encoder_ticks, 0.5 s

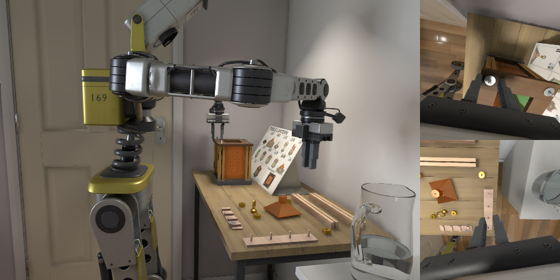R joints 86 26 -87 74 -94 90 25, 535 -137 1015, 0 0 -100, 38 -92 0, 16. L joints 68 98 -78 94 -88 80 92, 314 557 996, 0 0 -100, 100 10 0, 33. Torso joints 490. Base. Camera 219 -959 1199, 4 99 -14, 100 -4 2
3023,2346,1063,2884,979,3075,2328,16,2816,3160,1162,3119,1048,2955,3095,33,490,0,0,2048

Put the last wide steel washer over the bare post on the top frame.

3023,2346,1063,2884,979,3075,2327,16,2832,3172,1214,3213,1047,3018,3126,33,490,0,0,2048
